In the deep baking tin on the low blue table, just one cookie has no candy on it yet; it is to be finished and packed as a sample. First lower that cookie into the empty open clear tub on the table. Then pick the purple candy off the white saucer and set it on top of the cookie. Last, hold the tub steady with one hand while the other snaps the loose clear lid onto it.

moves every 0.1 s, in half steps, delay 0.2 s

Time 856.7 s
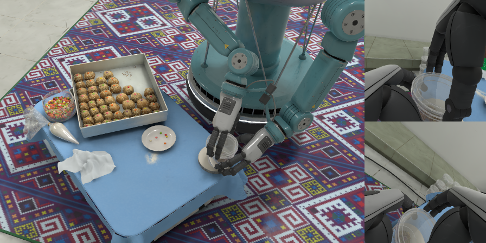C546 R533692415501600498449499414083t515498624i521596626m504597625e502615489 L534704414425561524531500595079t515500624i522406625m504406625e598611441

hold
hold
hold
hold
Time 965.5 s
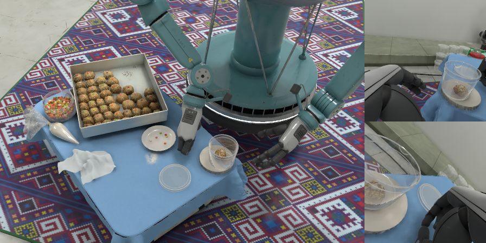C546 R510711424497600498461497408000t517538606i519554608m506543570e480611479 L560705422427566518524500597092t515507624i521400625m504400625e632612452

R518498494
R520498493501502502500
R520500493
R521500492
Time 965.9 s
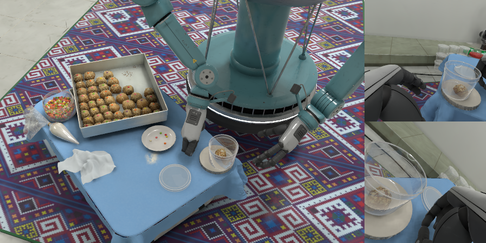C546 R513710423497600498461497408000t517538606i519554608m506543570e483612478 L560705422427566518524500597092t515507624i521400625m504400625e632612452

R518500494
R517500493
R512502496
R508502497
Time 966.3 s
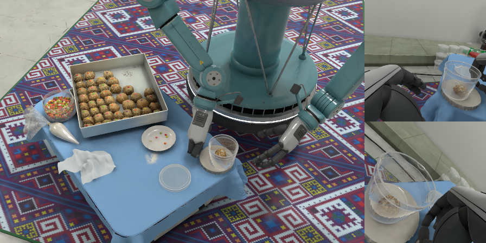C546 R517711421496600499461497408000t517538606i519554608m506543570e486612477 L560705422427566518524500597092t515507624i521400625m504400625e632612452

R504502499
R502504499
R500504500
hold
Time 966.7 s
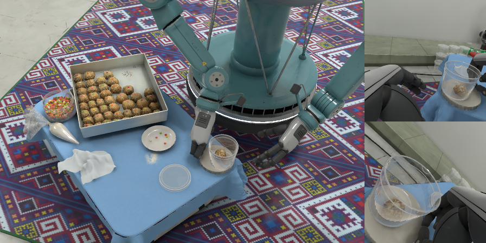C546 R518711421496600499461497408000t517538606i519554608m506543570e488613476 L560705422427566518524500597092t515507624i521400625m504400625e632612452

hold
R500504500
R500506500
R500506500
hold
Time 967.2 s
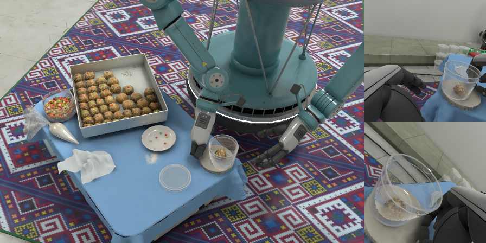C546 R518712421496600499461497408000t517538606i519554608m506543570e489613476 L560705422427566518524500597092t515507624i521400625m504400625e632612452

R500500500
hold
hold
hold
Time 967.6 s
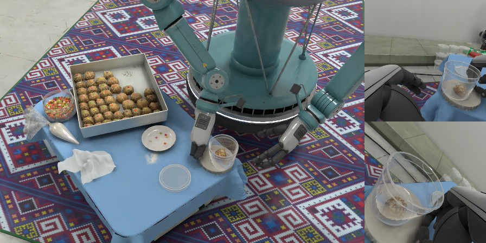C546 R518712421496600499461497408000t517538606i519554608m506543570e489613476 L560705422427566518524500597092t515507624i521400625m504400625e632612452

hold
hold
R500502500
hold
hold
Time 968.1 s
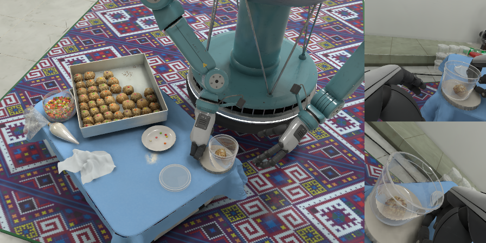C546 R518712421496600499461497408000t517538606i519554608m506543570e489613476 L560705422427566518524500597092t515507624i521400625m504400625e632612452

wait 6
Rt499500500i500499500
Rt500499500i500501500
Rt500498500i500502500
Rt500497500i499503500
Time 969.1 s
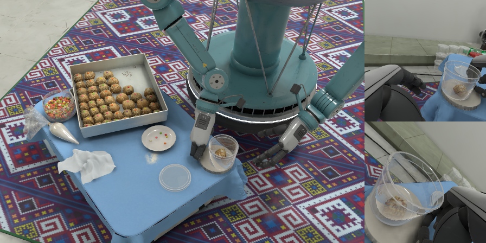C546 R518712421496600499461497408000t517537606i519554607m506543570e489613476 L560705422427566518524500597092t515507624i521400625m504400625e632612452

Ri499503500
Rt500499500i499503501
Ri499503501
hold
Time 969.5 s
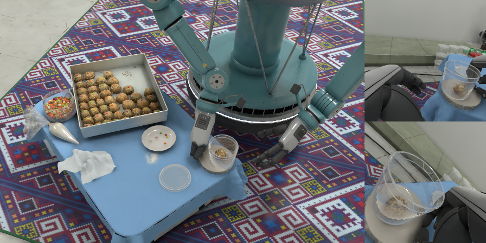C546 R518712421496600499461497408000t517535606i519556607m506543570e489613476 L560705422427566518524500597092t515507624i521400625m504400625e632612452

hold
hold
hold
hold
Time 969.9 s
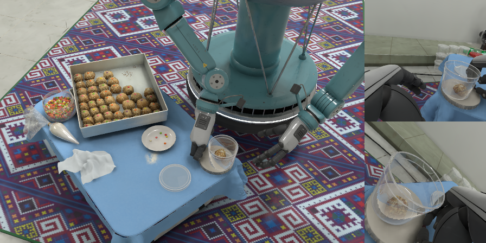C546 R518712421496600499461497408000t517535606i518558607m506543570e489613476 L560705422427566518524500597092t515507624i521400625m504400625e632612452

hold
hold
hold
hold
